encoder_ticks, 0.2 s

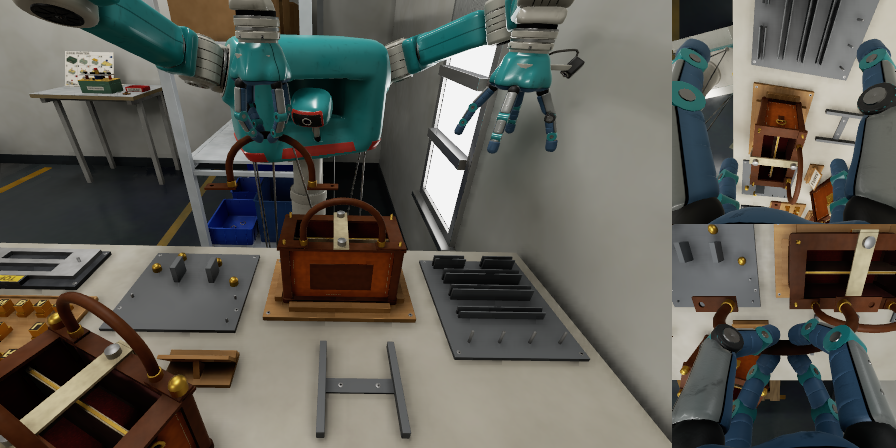R joints 105 63 -79 104 113 -92 41, 427 -205 1164, 0 0 -100, 92 38 0, 14, tips 0 -14 123, 14 0 122, 0 13 123, -14 0 123. L joints 105 43 -83 67 -70 95 78, 548 173 1160, 0 0 -100, 84 54 0, 126, tips 0 72 124, 73 0 123, 0 -73 124, -73 0 123. Torso joints 492. Base. Camera 928 -299 1306, -78 34 -53, 39 92 3
3242,2763,1146,3232,3336,998,2512,14,0,-14,123,14,0,122,0,13,123,-14,0,123,3244,2539,1101,2808,1247,3127,2931,126,0,72,124,73,0,123,0,-73,124,-73,0,123,492,0,0,2048

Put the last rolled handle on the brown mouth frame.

3247,2688,1122,3233,3324,1045,2574,0,0,3,114,-8,0,109,0,-10,108,9,0,108,3243,2540,1102,2808,1247,3127,2931,126,0,72,124,72,0,124,0,-72,124,-72,0,123,492,0,0,2048
